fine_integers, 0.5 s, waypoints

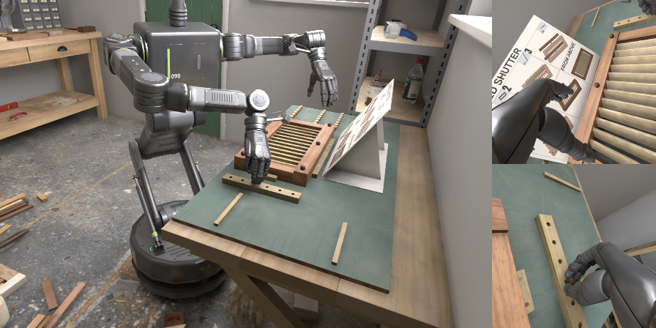R 562 20 831, -5 -17 -98, 96 -27 0, 9, tips 15 35 125, 24 57 126, 6 59 126, -10 40 63, -21 39 57. L 371 416 974, 0 -1 -100, -98 19 0, 96, tips 15 13 123, 21 -105 124, 4 -106 125, -12 -106 122, -28 -104 102. Base. Camera 1263 -478 1333, -74 49 -47, 53 85 5
56211,1952,83080,24135,18253,-2252,864,1519,3460,12454,2449,5734,12629,630,5913,12559,-977,3996,6322,-2083,3911,5663,37093,41607,97354,20010,-24156,71,9600,1485,1252,12279,2097,-10542,12431,383,-10631,12543,-1245,-10644,12200,-2788,-10434,10222,0,0,0

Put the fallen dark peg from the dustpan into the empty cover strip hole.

56206,1917,85360,24139,18250,-2260,0,1616,4172,12283,2335,5208,12441,616,5664,12436,-967,4121,5862,-2082,4087,5322,37095,41605,97351,20008,-24153,71,9600,1490,1261,12276,2090,-10530,12436,391,-10592,12524,-1239,-10684,12199,-2796,-10386,10219,-3,-14,-2
